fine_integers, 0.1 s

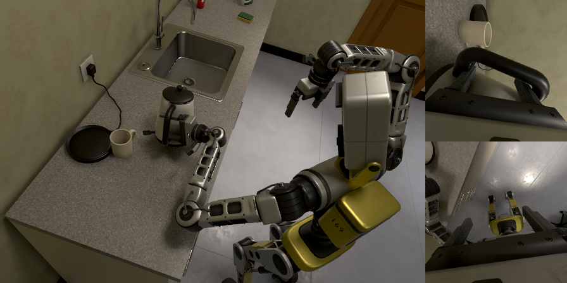R 280 21 369, 0 0 -100, 0 -100 0, 110. L 530 396 165, 73 64 -22, 25 5 97, 85. Camera -138 703 1010, 49 -40 -77, -47 -87 15
27990,2070,36857,31408,0,-31,11000,52981,39607,16508,10115,19094,16122,8541

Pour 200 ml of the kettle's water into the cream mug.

27853,1998,36869,31415,1,-3,11000,49678,42274,19206,10240,19776,17190,11000
